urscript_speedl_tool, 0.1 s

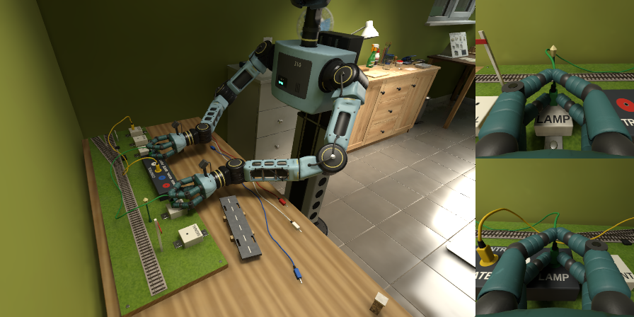R -319 521 841, -86 11 -49, -50 -6 87, 0, tips 19 -2 130, 19 7 132, -19 10 130, -19 -11 130. L -179 528 581, -86 11 -51, -51 3 86, 0, tips 19 2 131, 19 -7 132, -19 -12 130, -19 9 130. Base. Camera 605, 2 55 84, 100 -3 0

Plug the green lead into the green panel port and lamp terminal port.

speedl(in_tool([0.056, 0.004, -0.015, 0.00, 0.00, 0.00]), a=5) # right
rq_move(255) # right
set_thumb([0.000, 0.000, 0.000]) # right
set_index([0.000, 0.000, 0.000]) # right
set_middle([0.000, 0.000, 0.000]) # right
set_ring([0.000, 0.000, 0.000]) # right
speedl(in_tool([0.052, -0.002, -0.012, 0.00, 0.00, 0.00]), a=5) # left
rq_move(255) # left
set_thumb([0.000, 0.000, 0.000]) # left
set_index([0.000, 0.000, 0.000]) # left
set_middle([0.000, 0.000, 0.000]) # left
set_ring([0.000, 0.000, 0.000]) # left
set_base([0.000, 0.000, 0.00])
